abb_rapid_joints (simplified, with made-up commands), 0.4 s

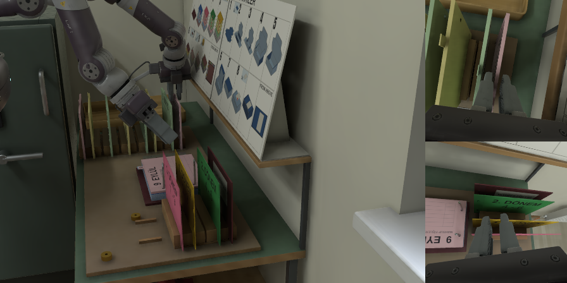R joints -3 15 53 96 27 -27 138, 517 -210 974, 64 -17 -75, 15 -93 34, 17. L joints 0 75 -10 67 151 -50 110, 607 271 927, 3 37 -93, 100 0 4, 15. Torso joints 788. Base. Camera 374 -1288 1391, 21 91 -37, 97 -23 -2
T_ROB_R: MoveAbsJ [-3.0,15.2,52.7,95.8,27.1,-26.7,138.5], v10, fine, tool0;
T_ROB_R: g_MoveTo 17.0;
T_ROB_L: MoveAbsJ [-0.1,74.8,-10.4,67.0,151.0,-50.1,109.6], v10, fine, tool0;
T_ROB_L: g_MoveTo 15.5;
Set_torso [787.7];
Set_base [0.0,0.0,0.0];

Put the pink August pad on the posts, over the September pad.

T_ROB_L: MoveAbsJ [0.2,75.7,-10.0,66.5,150.6,-49.3,109.8], v30, fine, tool0;
Set_base [-0.2,0.0,0.0];
